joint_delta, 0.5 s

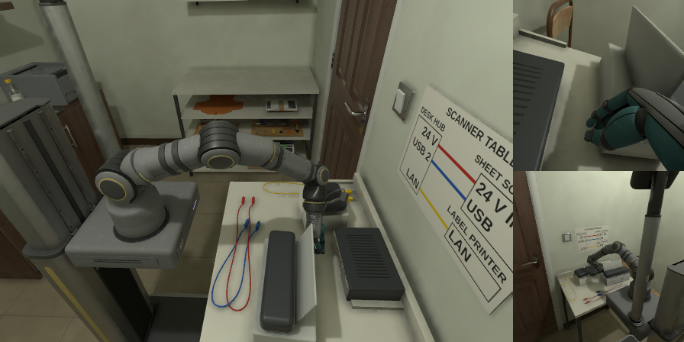R joints 5 63 28 72 117 -75 -11, 570 -1 842, 34 -6 -94, -47 -87 -11, 1, tips 12 32 104, 20 47 105, 6 45 105. Torso joints 579. Base. Camera 418 -511 1494, -5 81 -59, 100 4 -2

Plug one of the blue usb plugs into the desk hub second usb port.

R509476508498514481484501t500500500i500500500m499502500 B500500500
